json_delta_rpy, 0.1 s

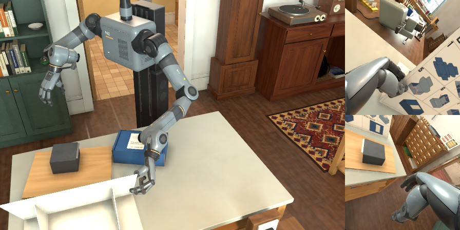R 503 -49 993, -15 -9 -98, 98 15 -16, 71, tips 17 3 124, 28 90 125, 6 90 125, -16 90 121. L 604 587 900, 90 -29 -33, -10 -87 48, 5, tips 17 -36 123, 24 -56 125, 6 -59 124, -13 -42 56. Base. Camera 1136 1234 1829, -62 -52 -58, -65 76 1

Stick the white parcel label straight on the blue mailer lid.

{"left": {"grip": 0.24, "thumb": {"thumb_x": 0.0, "thumb_y": 5.7, "thumb_z": 0.0}, "index": {"index_x": 0.1, "index_y": -6.6, "index_z": 0.0}, "middle": {"middle_x": 0.0, "middle_y": -5.8, "middle_z": 1.0}, "ring": {"ring_x": 0.0, "ring_y": 1.0, "ring_z": 3.0}}}
